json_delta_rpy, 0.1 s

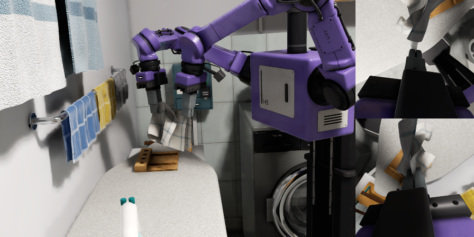R 498 -115 344, -5 9 -100, 85 53 0, 6. L 432 -9 344, 11 -18 -98, -85 -52 0, 2. Base. Camera 852 1120 612, -32 -92 -23, -94 34 -7

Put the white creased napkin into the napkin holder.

{"left": {"grip": 0.00}, "base": {"forward": 0.0, "left": 0.0, "turn_left": -0.4}}
